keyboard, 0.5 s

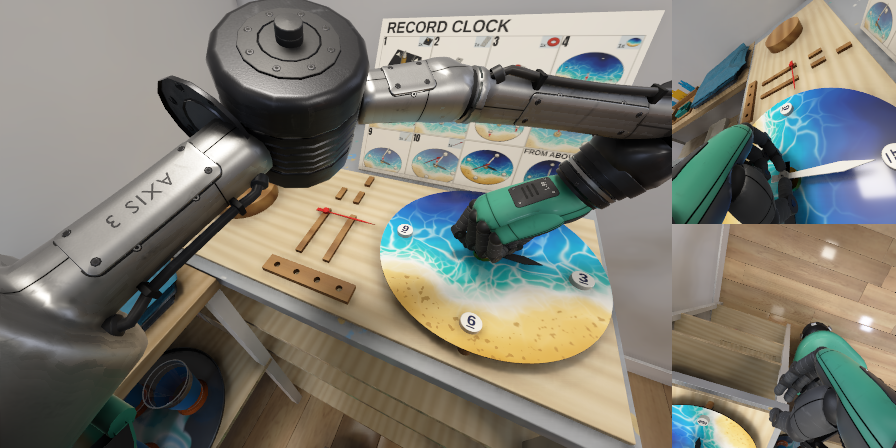R 408 253 -7, -61 40 68, 28 92 -29, 14, tips 15 32 125, 21 62 126, 4 62 126, -12 61 122, -28 64 109. L 186 325 248, 0 100 0, 99 0 -15, 2, tips 18 -35 106, 18 -58 107, 6 -45 65, -10 -42 58, -22 -41 52. Base. Head 23 32. Camera 370, -7 71 70, 100 10 0

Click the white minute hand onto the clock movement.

L> q2 x2
